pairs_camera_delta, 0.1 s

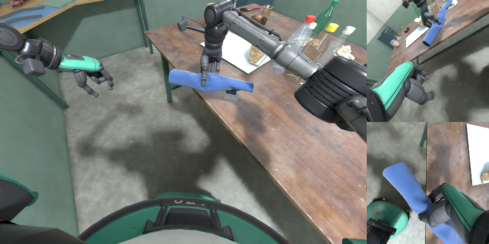R 82 -160 551, -4 93 37, 8 -37 93, 28, tips 20 18 125, 19 63 127, 4 58 127, -13 55 122, -28 52 109. L -275 -110 473, 1 56 83, -76 54 -36, 20, tips 15 -22 124, 16 -72 125, 6 -43 74, -10 -41 66, -21 -39 60. Base. Head 4 52. Camera 526, -1 -55 -83

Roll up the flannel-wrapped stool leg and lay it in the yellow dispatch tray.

R: position x=+0 y=+0 z=-1 rotation rx=+0.0 ry=+0.0 rz=+0.0 grip=-15 thumb thumb_x=-2 thumb_y=+35 thumb_z=-10 index index_x=+1 index_y=-22 index_z=-8 middle middle_x=+0 middle_y=-12 middle_z=-5 ring ring_x=+1 ring_y=-5 ring_z=-2 little little_x=+0 little_y=+0 little_z=-1 | L: position x=+0 y=+0 z=-1 grip=-1 thumb thumb_x=+0 thumb_y=+0 thumb_z=+0 index index_x=+0 index_y=+0 index_z=+0 middle middle_x=+0 middle_y=+0 middle_z=+0 ring ring_x=+0 ring_y=+0 ring_z=+0 little little_x=+1 little_y=+0 little_z=-1 | base forward=+9 left=+3 turn_left=+0.2
